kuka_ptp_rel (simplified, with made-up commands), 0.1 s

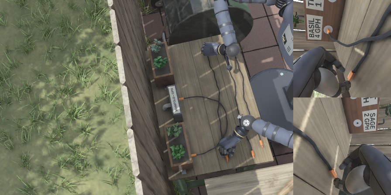R joints 86 27 -112 116 39 -111 84, 483 -189 30, -1 -64 -77, 99 -9 6, 11, tips 15 28 125, 15 66 125, 7 43 74, -10 41 66, -21 39 59. L joints 60 71 -80 112 16 -71 41, 542 442 29, 11 64 -76, -99 11 -6, 11, tips 15 -28 125, 15 -65 125, 7 -43 74, -10 -40 66, -21 -39 60. Torso joints 680. Base. Camera 764 845 1894, 6 -40 -91, -97 18 -15

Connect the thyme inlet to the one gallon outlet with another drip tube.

R: PTP_REL {A1 0.86, A2 -0.29, A3 -0.93, A4 0.01, A5 0.73, A6 0.56, A7 0.67}
R: GRIP(11.3)
L: PTP_REL {A1 0.06, A2 0.07, A3 -0.01, A4 0.11, A5 0.05, A6 -0.05, A7 -0.02}
L: GRIP(11.1)
SET_torso({t1 -5.4})
